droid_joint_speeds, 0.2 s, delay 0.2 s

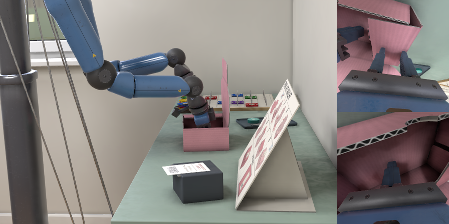R joints -21 16 68 14 -63 20, 548 18 19, 26 33 -91, 0 94 34, 0. L joints -10 2 100 0 -78 11, 529 135 97, 41 -7 -91, 0 100 -7, 39. Torso joints 762. Base. Camera 433 -1919 517, -1 98 -20, 100 1 -4

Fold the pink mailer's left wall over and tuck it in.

[-0.01, 0.01, -0.03, -0.01, 0.02, 0.01, 0.96, 0.01, 0.00, -0.02, 0.01, 0.01, -0.01, 0.53, 0.003, 0.003, 0.000, 0.00]
